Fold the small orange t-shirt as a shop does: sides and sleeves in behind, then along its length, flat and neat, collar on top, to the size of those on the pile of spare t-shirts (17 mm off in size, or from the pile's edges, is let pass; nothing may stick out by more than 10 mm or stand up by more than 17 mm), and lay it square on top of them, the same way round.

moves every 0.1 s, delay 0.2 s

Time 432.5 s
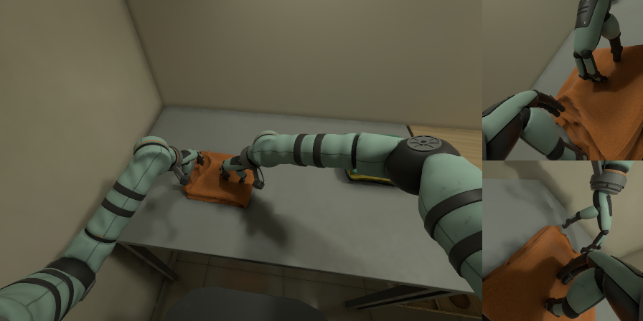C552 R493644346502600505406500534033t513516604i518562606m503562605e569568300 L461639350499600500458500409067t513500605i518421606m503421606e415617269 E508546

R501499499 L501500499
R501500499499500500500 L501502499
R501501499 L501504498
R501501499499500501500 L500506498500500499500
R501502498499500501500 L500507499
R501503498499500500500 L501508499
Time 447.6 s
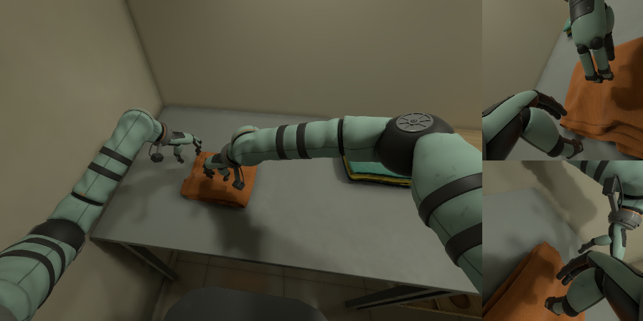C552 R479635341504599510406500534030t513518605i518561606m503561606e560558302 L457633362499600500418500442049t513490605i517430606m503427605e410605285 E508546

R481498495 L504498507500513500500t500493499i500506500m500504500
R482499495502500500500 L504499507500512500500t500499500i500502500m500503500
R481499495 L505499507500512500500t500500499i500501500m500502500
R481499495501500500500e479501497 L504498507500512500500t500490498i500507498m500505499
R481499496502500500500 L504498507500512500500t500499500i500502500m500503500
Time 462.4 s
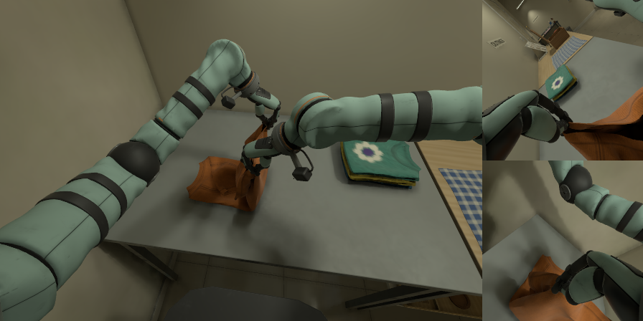C552 R508604324500600500407500536000t511545599i517533599m504550607e597541293 L517602362500600500400500496000t512454599i519455605m502459603e449581312 E508546

R500499499500501500500 Lm502509495
L499498499t505478485i497524486
R500498498500500500500
Lm499510494
R499499499 Lt504478485
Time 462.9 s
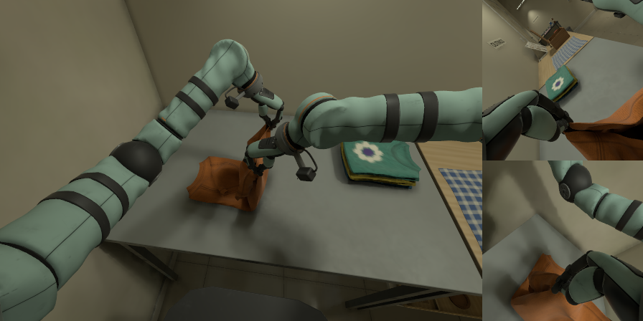C552 R509604324500600500407500537000t511545599i517533599m504550607e598541292 L518602362500600500400500496000t513454600i519455605m506458604e450581311 E508546

R499499499
L499499499
L498499499
hold
hold
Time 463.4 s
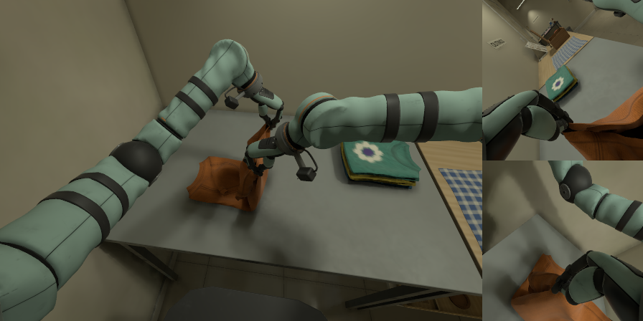C552 R509604324500600500407500537000t511545599i517533599m504550607e598541292 L518602362500600500400500496000t512453599i519455605m504459604e449581311 E508546

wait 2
B500499500
B500490500
B500476500
B500465500
B500461500
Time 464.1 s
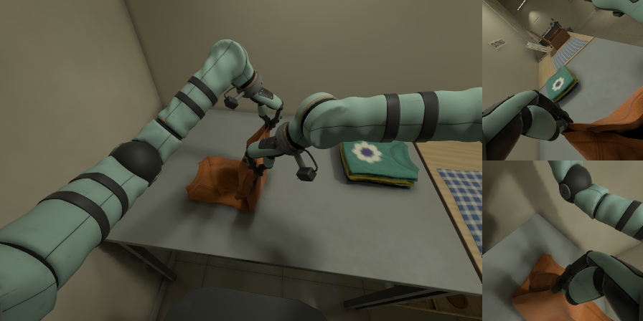C552 R510604324501600500407501537000t511545599i517533599m504550607e601541292 L519602362501600500400501496000t512453599i519455605m504459604e453581311 E508546

B500468500
B500483500
hold
hold
hold
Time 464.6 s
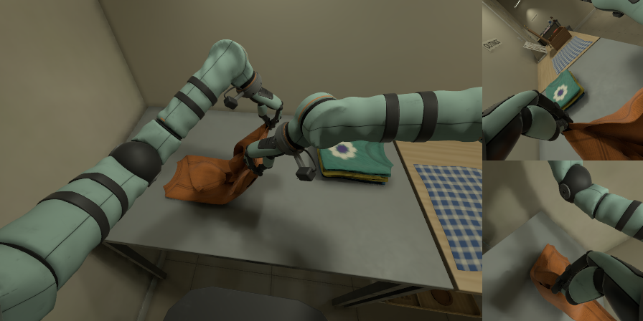C551 R507604324499600500407499537000t511545599i517533599m504550607e593541293 L516602362499600500400499496000t512453599i519455605m504459604e445582312 E508546

hold
hold
hold
hold
hold
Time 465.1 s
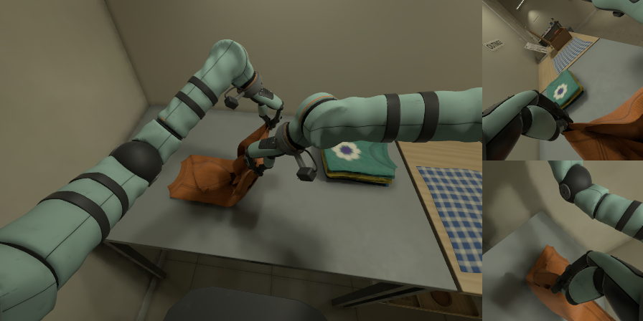C552 R509604324499600500407499537000t511545599i517533599m504550607e597541292 L517602362500600500400500497000t512453599i519455605m504459604e449581312 E508546

hold
hold
R503501498 L503501498
R506503497 L506503497500499500500
R508506496 L509506496500498500500
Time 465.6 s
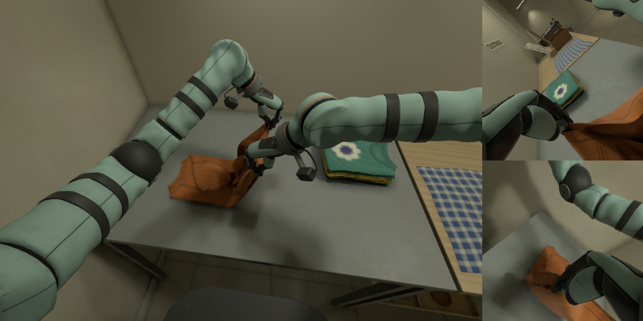C552 R510605324500600500407500537000t511545599i517533599m504550607e598542292 L518602362500600500400500497000t512453599i519455605m504459604e450581311 E508546

R509510496 L511510496500497500500
R511513495 L512513496500497500500
R513515495 L513515496501496500500e506504497
R513516495500500499500 L514516495501496500500e504502498
R512516495 L514516495500496500500e506503498
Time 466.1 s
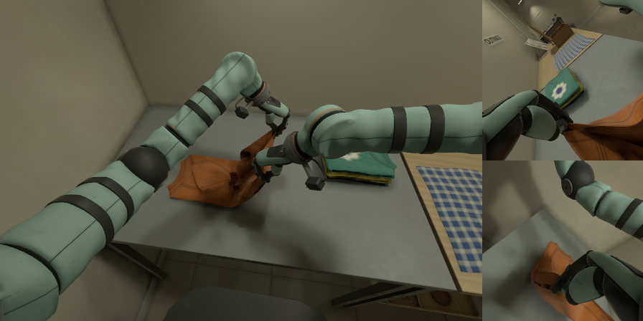C552 R516611322500600500407500537000t511545599i517533599m504550607e603546289 L524609361500600500400500491000t512453599i519455605m504459604e453584310 E508546

R512516495 L513517495500496499500
R512517496 L512518496500497499500
R511517497 L512517496501498500500
R510517496 L512517495
R510518496 L511518495500499500500
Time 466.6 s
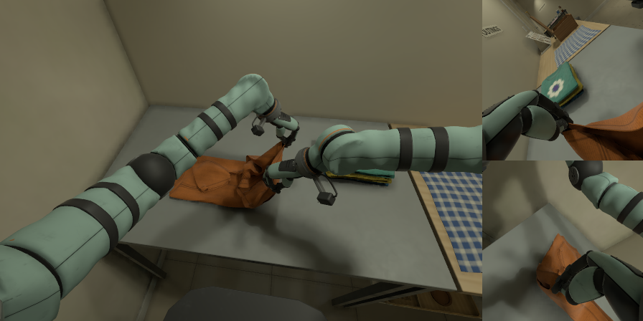C552 R522621321500600500407500537000t511545599i517533599m504550607e607551286 L532620359500600500401500485000t512453599i519455605m504459604e457587308 E508546

R510518496 L510519496
R509518496 L510520496500498500500
R508518497 L509519496
R508518497 L509519496501499499500
R509519496 L508519496
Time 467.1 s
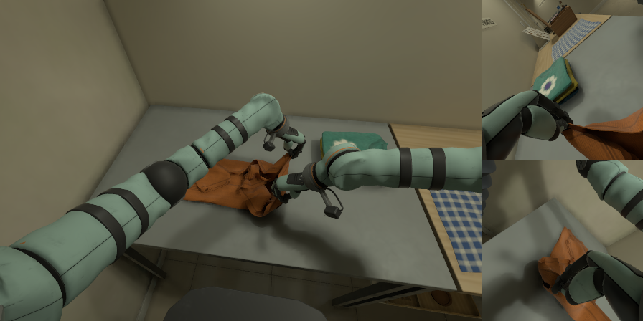C552 R528632319500600500407500537000t511545599i517533599m504550607e610558283 L538631357500600499401500483000t512453599i519455605m504459604e463589305 E508546

R508518496 L508518496
R507516497 L507517497
R505514498 L505515497
R504511498 L504511497
R502507498 L502507498e507493501
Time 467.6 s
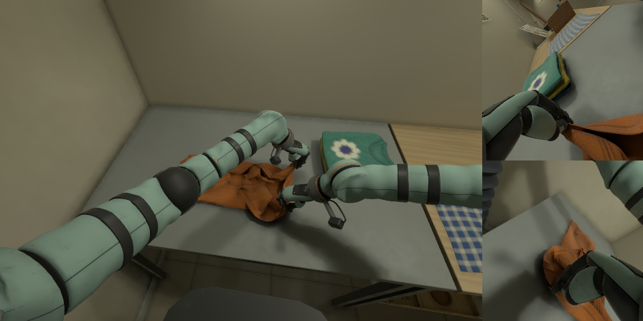C552 R532642318500600500407500537000t511545599i517533599m504550607e611564281 L542642356500600500402500483000t512453599i519455605m504459604e469590302 E508546

R500504498 L501504498e504493502
hold
L498499498
hold
hold
